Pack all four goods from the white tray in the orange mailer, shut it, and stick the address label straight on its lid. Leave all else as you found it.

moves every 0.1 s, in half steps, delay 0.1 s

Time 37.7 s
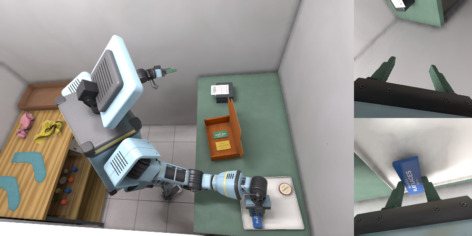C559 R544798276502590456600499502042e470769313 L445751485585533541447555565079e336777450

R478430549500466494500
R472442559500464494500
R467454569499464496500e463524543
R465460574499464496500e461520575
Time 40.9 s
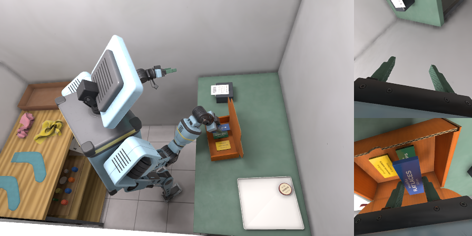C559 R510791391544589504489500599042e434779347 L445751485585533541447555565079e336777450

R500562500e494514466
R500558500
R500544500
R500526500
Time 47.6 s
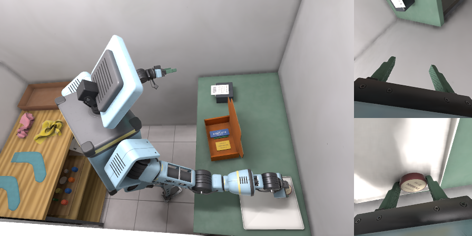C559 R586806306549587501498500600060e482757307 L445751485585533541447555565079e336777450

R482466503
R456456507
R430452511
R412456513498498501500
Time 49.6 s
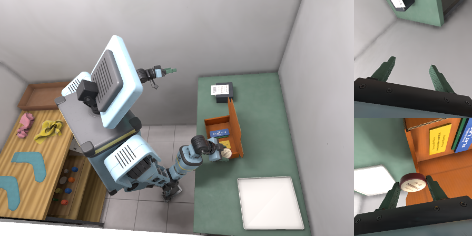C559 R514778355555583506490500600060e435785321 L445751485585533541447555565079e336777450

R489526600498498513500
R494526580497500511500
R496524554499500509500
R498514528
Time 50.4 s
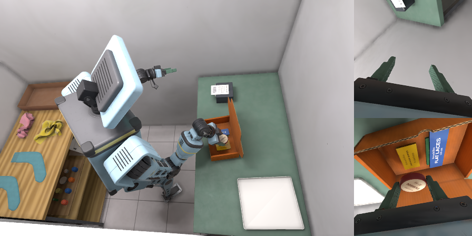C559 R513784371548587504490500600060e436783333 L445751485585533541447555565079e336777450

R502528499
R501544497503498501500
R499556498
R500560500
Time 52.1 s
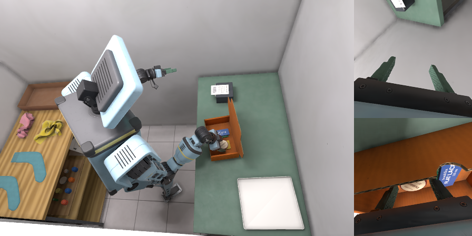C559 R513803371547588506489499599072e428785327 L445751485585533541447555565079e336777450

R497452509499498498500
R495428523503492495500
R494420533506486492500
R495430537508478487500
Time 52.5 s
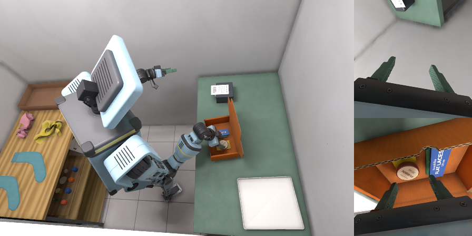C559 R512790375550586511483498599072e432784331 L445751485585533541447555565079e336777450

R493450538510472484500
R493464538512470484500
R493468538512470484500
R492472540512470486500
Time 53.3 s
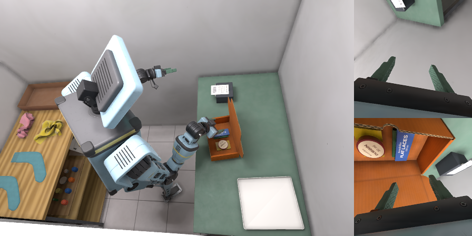C559 R508774395555566550439491579075e433784325 L445751485585533541447555565079e336777450

R488476550512468486500 L500500500503500501500
R485476551512468486500 L503502501507502502500
R485476551513468488500 L508504504512506505500
R485476553513468488500 L511506509519508509500
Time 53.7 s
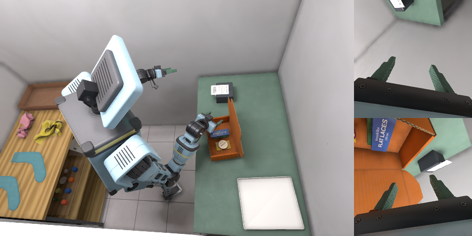C559 R506770404549557566423492564075e436784322 L446752485585532541448550569079e335777451

R485474553513468488504 L514506512526508511500
R483474552511468488500 L514508512528508510500
R482474550511468488504 L514508510528508510500
R481470548511468488500 L514508510529506512500
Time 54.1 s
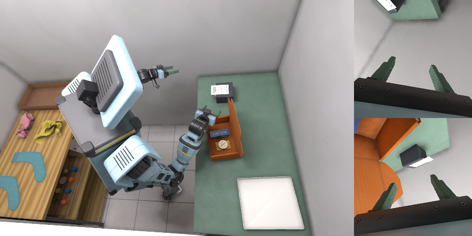C559 R502764415536547581410495543080e443783322 L449754488585530543449531580079e335774456

R481470546510466491500 L516506512529506512500
R483470545510466491500 L516508512529506512500
R484470543510468491500 L516508510529504512500
R485474534508474491500 L513506508524502509500
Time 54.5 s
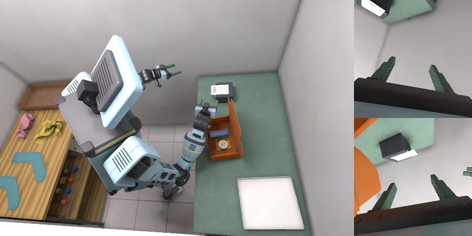C559 R498757425518539591402500519080e452779323 L452755490584528546450508587079e336772459

R490480522505480494500 L510504505517502507500
R493490511 L505502503
R499496503502498499500
hold
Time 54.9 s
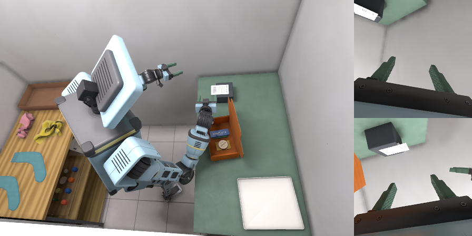C559 R497755428511536593401502511080e455777324 L454756491584527547451499587079e337771460

R500500500
hold
B500502495
B500505485
B501508474
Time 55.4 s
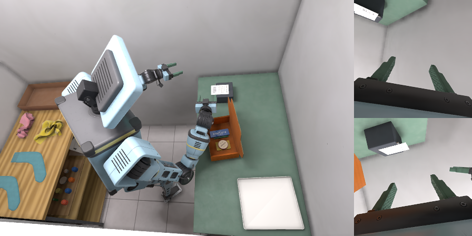C559 R497755427512536593401502512080e454778323 L455756490584527546452499588079e338771461

B501512464
B501515454
B502518446
B502520438
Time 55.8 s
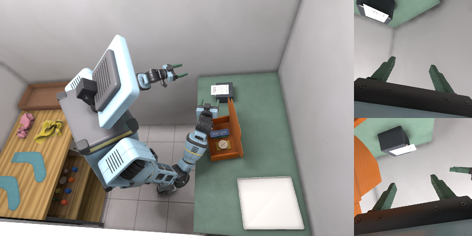C559 R501755417523536591403502523080e445778318 L467756484589527536463500593079e349771470

B502522432
B503524426
B503525423
B503526421
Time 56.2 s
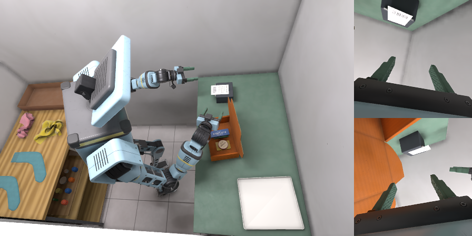C559 R506755394544536583411502546080e429778312 L488756468595527514486500599079e368771482

B503526421
B503526421
B503525423
B503523427
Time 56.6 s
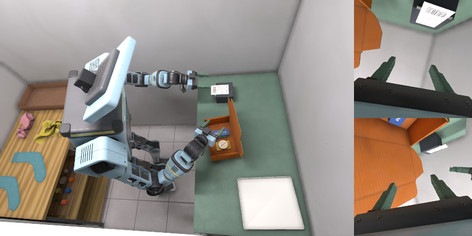C559 R505755375560536572423502563080e411778310 L503756450596527494507500600079e392771489

B503522432
B502520439
B501517447
L500500500 B501514456
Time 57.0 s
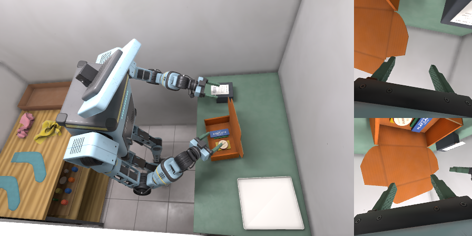C559 R501755355574536557438502578080e397778311 L515756429592527473528500596079e411771491

B501511465
B501508475
B500505485
hold
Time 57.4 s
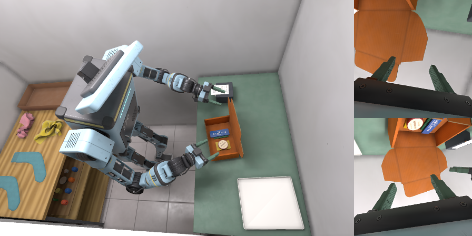C559 R498755348578536551444502583080e391778312 L518756421590527466535500594079e420771491

hold
hold
hold
hold
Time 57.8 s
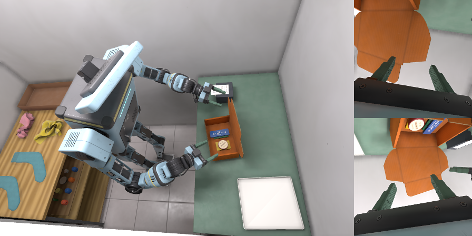C559 R498755347578536551445502583080e391778312 L518756420590527466536500593079e420771491

hold
hold
R521504493499500503500
R544508486
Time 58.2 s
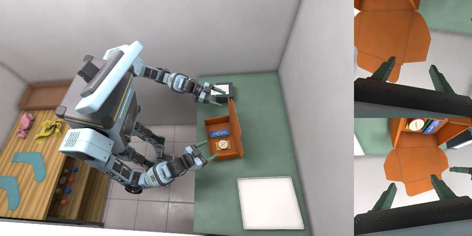C559 R499755347578536551445502583080e392777312 L518756420590527466536500593079e420771491

R571510478
R589512470500502500500 L502502499
R597514474501502502500 L507506496
R594518485 L517512493
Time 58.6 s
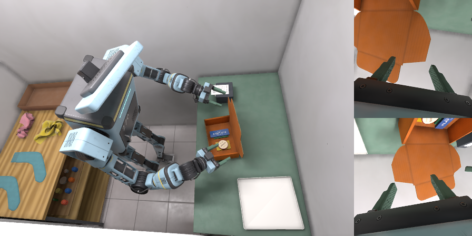C559 R517758342578537551445501584080e404770311 L519756420590527466536500593079e420772490

R580522506501502502500 L527520487501500502500
R560524525 L533526485501500504500
R546522532 L530522482
R533518532 L523518480
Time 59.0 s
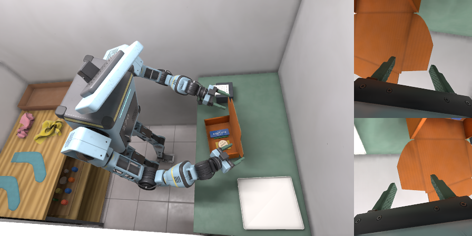C559 R531762345578538550446500584080e414764316 L525761417589529466536500593079e423772486

R517512528 L515510483
R506504519 L506504486500498500500
R495502510500508500500 L495502491501492502500
R487502506500516500497 L489502493499486503497
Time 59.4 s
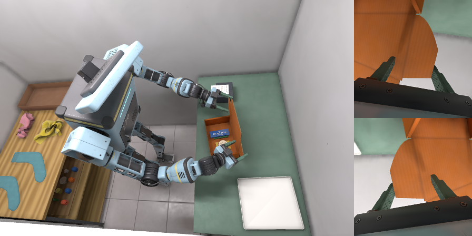C559 R533764349579538548448501585080e415764319 L527762414590529469533499594080e424773481

R483502505500524500500e472532536 L483502493498476501500
R480502508503530501493 L481504491500468500493
R476502510503532501500 L478502490500466500500
R475502514502530499485 L476502482498470501485
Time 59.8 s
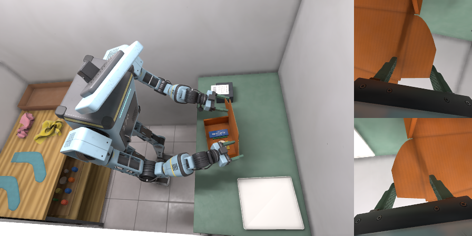C559 R529764348588538529469501595073e409771328 L523762414595529490511499599072e419779467

R474504517502528499500 L473500481498474501500
R473502513502524499479 L474498483498476501479
R473502515500520500500 L475494481500482500500
R476502516500516500466 L479494479500486500467
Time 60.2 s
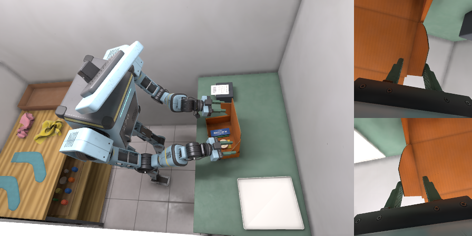C559 R524765351592537512487500599038e402775341 L518762411595529506494500600037e415781455

R481502514500512500500 L486494483500486500500
R488502508501510502500e489502518 L491496490500488500500
R494502506501508502500e495500506
Re498500501
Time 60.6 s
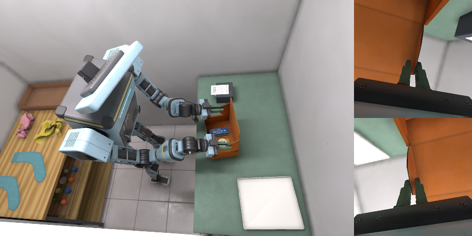C559 R521765353592538505494500600011e400776346 L516761408595529514486500599011e414780449

R500502500 L499500498
hold
R500502500500500500497 L499500498500500500497
hold
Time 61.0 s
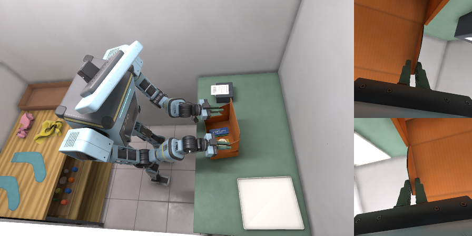C559 R521765353593538505495500600009e400776345 L516761408595529514486499599011e414780449

L500500500
R500500500500498500497 L500500500500500500497
hold
hold
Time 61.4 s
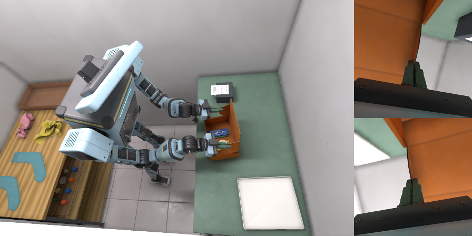C559 R521765353592538506494500600002e400776345 L516761408595530513486499599002e414780449

hold
R494506500499502498500 L494502502499498498500
R488510502499502498507e485510492 L487508504499498496500
R479518507499502496500e476514484 L477516507498500494500
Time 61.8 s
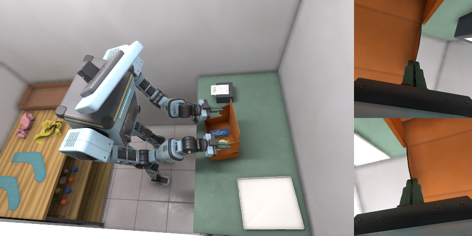C559 R519765353593535506494500600002e398777344 L514762409595528513486500599002e413781449

R473524508499502496500e468516491 L471520507500500494500
R471530507499502498500e463516501 L468522506502500493500
R473534502500502500500 L471526503500500494500
R475536500499500498507 L473530500501498496500e472508517
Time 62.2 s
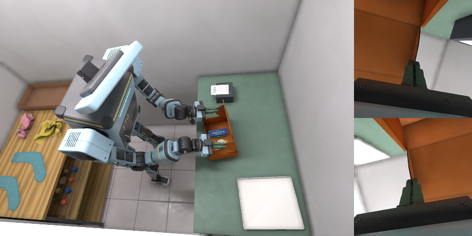C559 R513769355595530505495499600003e391780343 L507766409597521513487501599003e405784454

R477538499499500498500 L474534498503498495500
R479538498499502498500 L477534499503498495500
R481540500497502499500 L479538498501500497500
R483540499497500499500 L483538499501498497500
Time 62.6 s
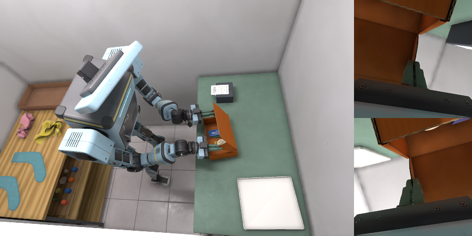C559 R509775354596527505495499600004e383783343 L502772409598515513487501599003e399785458

R485540498497500497500 L483540499503498495500
R487540498497502497500 L485542498503498495500
R489538499499502496500 L487540500503498497500
R492530500 L491534499503498497500
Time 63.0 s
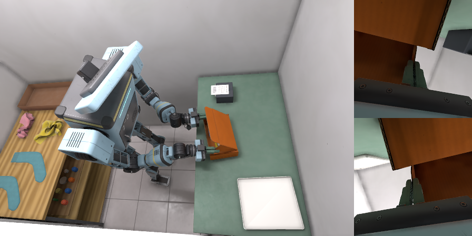C559 R506783354597524505495499600004e377784342 L499779409599510513487502599003e395785460

R496522499499500498500 L496526499
L498516501503498501500
R500506500497502499500 L500510500
hold
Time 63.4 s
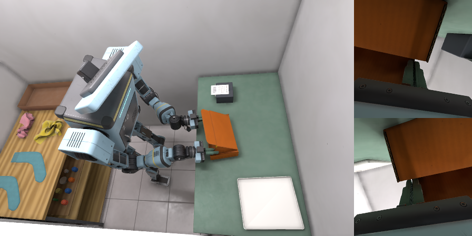C559 R505785354597522506494500600003e376784342 L498782409599507513487501599003e394786460

hold
R500500500500502500510
hold
hold
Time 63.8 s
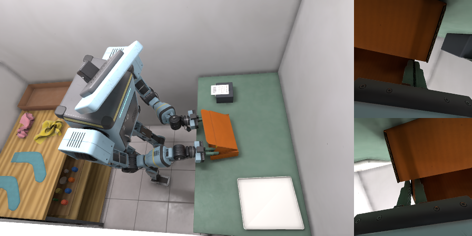C559 R505785354597522505495500600014e376784343 L498782409599507513486501599002e394786460

hold
hold
R487498500
R472496498
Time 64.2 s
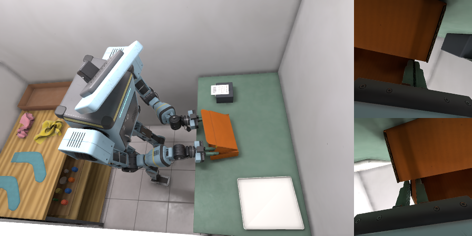C559 R504785354597522505495500600014e375784343 L498782409599508513486501599003e394785460

R453496498
R439492498499498503500
R433476506499490509500 L500504500
R436454516497482518496
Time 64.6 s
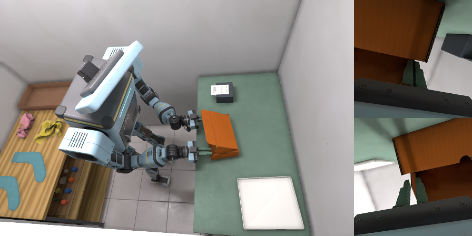C559 R492782354597525507492500600013e364786340 L498782409599508514486501599002e394786460

R448438529495478523500
R462424539493476523497
R475416541488478523500
R485412540486482521495
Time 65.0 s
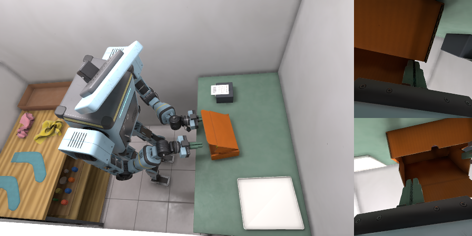C559 R482765362588543521475504597000e371785332 L498782408599508514486500599002e394786460

R497414545484484524500
R507418550485484526500
R524440555486484528500
R536464560488486529500
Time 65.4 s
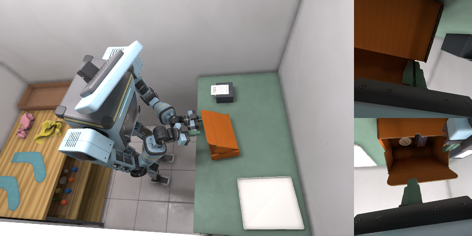C559 R485750374575561525463508592000e397778338 L498782408599508514486500599002e394785460

R541486563491484530500
R537502558493484532500e583442512
R525518547496486528500e563454488
R510528532499488523500e538472482
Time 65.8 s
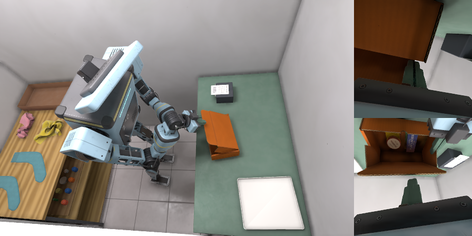C559 R492750384559575529452503588000e415766342 L498782409599508514486500599002e394786460

R491534518500492515500e506498486
R480534504
R477538499
R480542498
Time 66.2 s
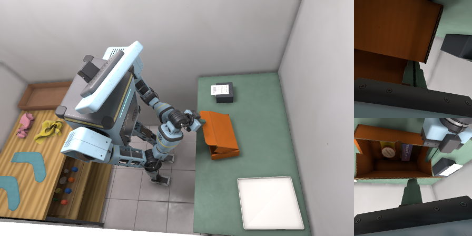C559 R489757386553579531449500586000e413768339 L498783408599508514486500599003e394786460

R485546498
R491548499
R499548498
R506546498
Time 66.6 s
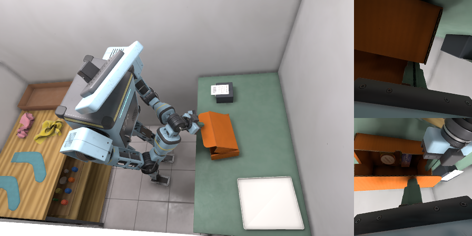C559 R487767386554578531449500586000e408772337 L498783408599508514486500599003e394786460

R510540499
R510530499
R506520500
R502510499
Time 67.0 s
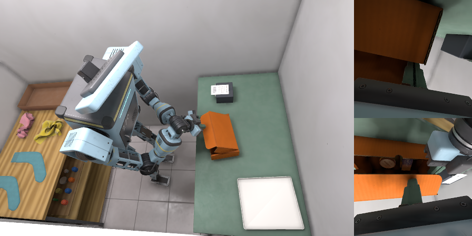C559 R489771387554578531449500586000e406773337 L498783408599508514486500599003e394786460

R493494498
R486476496
R489466497
R493464498
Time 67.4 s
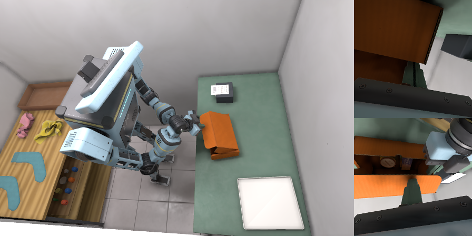C559 R487766386553579531449500586000e408772337 L498782409599509514486500599003e394786460

R497476499
L500502500500500500500
hold
hold
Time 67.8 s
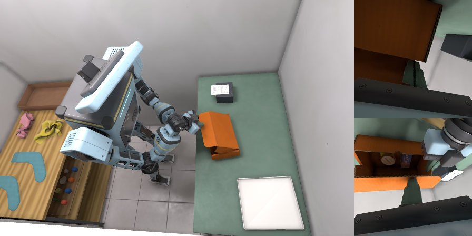C559 R487763386553579531449500586000e409771338 L498783409599509514486500599002e394786460

L500500500500500500510
hold
hold
R500500500
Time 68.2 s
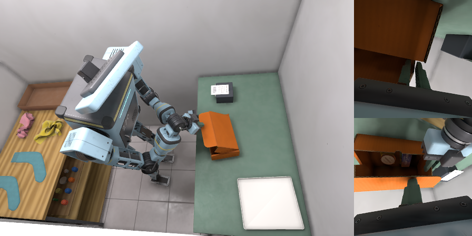C559 R487763386553579531449500586000e409771338 L498782409599509514486500599012e394786460

L498500501
L487500498
L472500496
L452498494e471502509
L439496498
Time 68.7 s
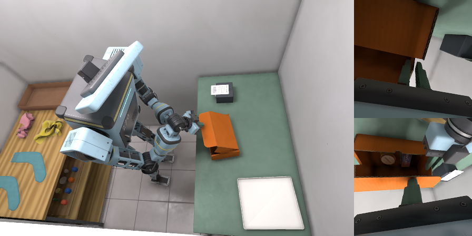C559 R487763386553579531449500586000e409771338 L491782408599509513486500599012e390786461

R495506497500498500500 L445494524
R492514496 L458492553
R487526493500496500500 L475490567508504504500
R483534493500494500500 L491490564516508510500
